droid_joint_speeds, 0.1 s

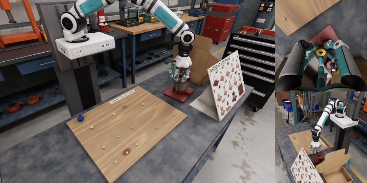R joints -31 55 70 0 56 -66, 631 344 146, 0 -1 -100, -12 99 -1, 36, tips 0 -26 147, 25 -8 146, 15 21 146, -15 21 147, -25 -8 147. Torso joints 786. Base. Camera 1030 -377 609, -59 56 -59, 68 73 1

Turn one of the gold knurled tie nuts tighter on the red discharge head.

[0.00, 0.00, 0.00, 0.00, 0.00, 0.00, 0.84, 0.000, 0.015, 0.000, 0.000, 0.000, 0.000, -0.010, -0.010, 0.000, 0.001, -0.011, 0.000, 0.000, 0.000, 0.000, 0.000, 0.000, 0.000, 0.00]
